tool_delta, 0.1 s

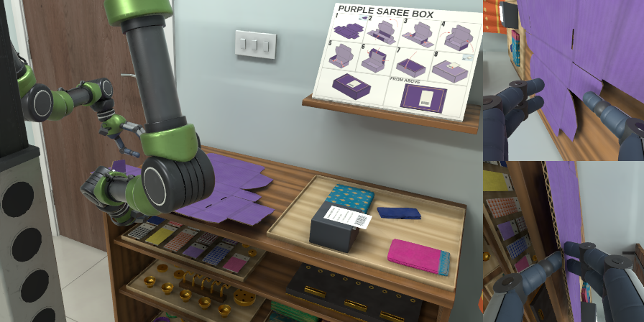R -228 635 1126, 45 31 83, 22 -95 24, 0, tips 0 -6 144, 12 8 146, -12 9 146. L -329 599 1443, 78 57 -25, -54 82 17, 45, tips 0 32 146, 12 -30 147, -12 -30 147. Base. Camera 715, 1 41 91, 100 -3 0

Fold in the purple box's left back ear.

R500501498500500500500t500522486i500481490m500479489 L477548536499499500501t500500500i500500500m500500500 B500500500
